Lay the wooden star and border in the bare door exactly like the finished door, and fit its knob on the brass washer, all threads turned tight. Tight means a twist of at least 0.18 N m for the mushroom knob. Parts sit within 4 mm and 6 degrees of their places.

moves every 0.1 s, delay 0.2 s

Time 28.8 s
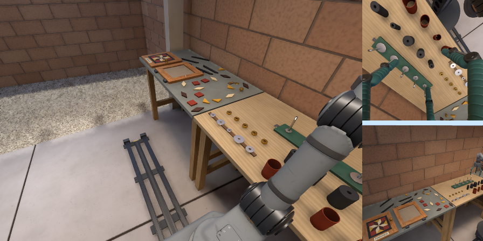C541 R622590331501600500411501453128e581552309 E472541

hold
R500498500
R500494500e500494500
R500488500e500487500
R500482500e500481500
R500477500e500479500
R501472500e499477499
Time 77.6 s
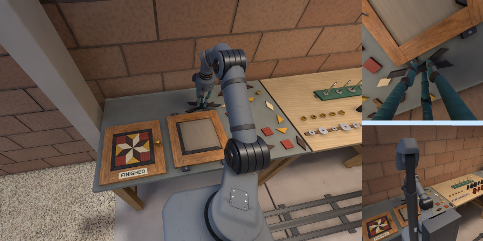C552 R529676418500600502407501463030e537576365 E490552

R510500469500528501500
R509500469500528500500
R509500469499528501500
R510499469499527501500
R510499469500527501500
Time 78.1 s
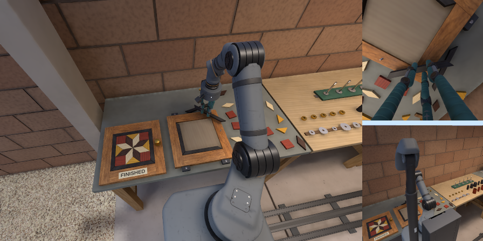C552 R534676401499600504401499514030e542565354 E490552

R509500469500527501500
R508501472499525501500
R507502477499521501500
R506505483500517500500
R504506488500513500500
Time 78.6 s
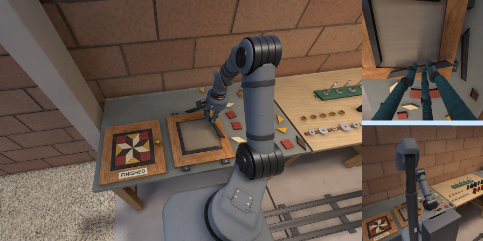C552 R539676385499600505420496560030e546558345 E490552

R502506493499508500500
R501504497499505500500
hold
R500501500
hold
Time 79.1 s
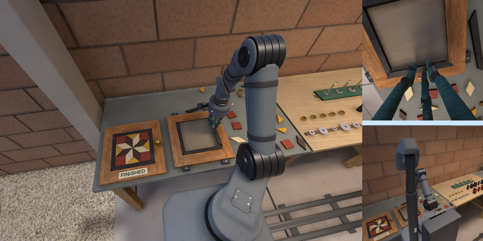C552 R541679379499600504435496576030e547557344 E490552

hold
hold
R500502500501500500500
R500504500
R500506500
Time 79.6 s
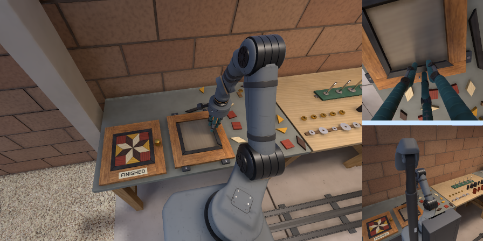C552 R541680379499600504435496576030e547557344 E490552

R500507499
R502505497
R504502495
R503502497499501500500
R501503499497500500500
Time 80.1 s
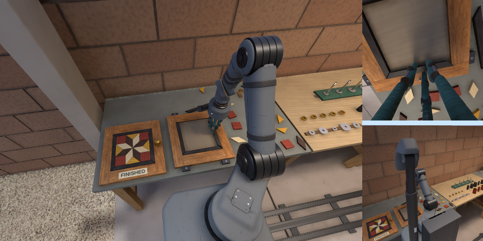C552 R542682378499600505435496576030e547558345 E490552

R500504501497500499500
R500504501498500499500
hold
hold
R500501500500500500510
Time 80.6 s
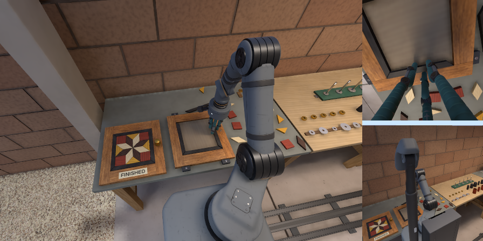C552 R542684378500600501435499576030e547560347 E490552

R500501500500500500507
hold
hold
R501500500500500501508
R500495500
